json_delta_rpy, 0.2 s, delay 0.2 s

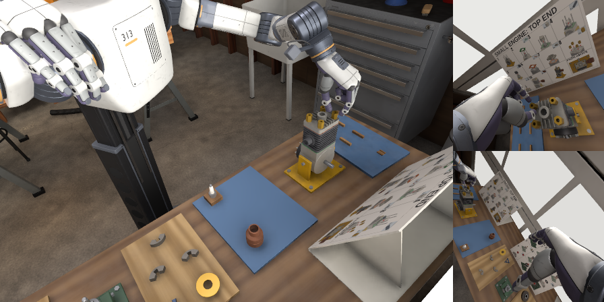R 292 -344 495, 0 0 -100, 100 0 0, 96, tips 15 -12 123, 21 106 124, 4 106 125, -13 107 122, -28 104 102. L 617 88 222, 0 0 -100, -97 25 0, 8, tips 15 -30 124, 15 -64 125, 7 -43 69, -10 -40 62, -22 -40 56. Base. Camera 659 -577 668, -37 65 -67, 91 41 -10

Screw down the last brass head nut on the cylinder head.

{"left": {"ring": {"ring_x": 0.0, "ring_y": -0.1, "ring_z": 1.3}, "little": {"little_x": 0.3, "little_y": 0.4, "little_z": 1.4}}}
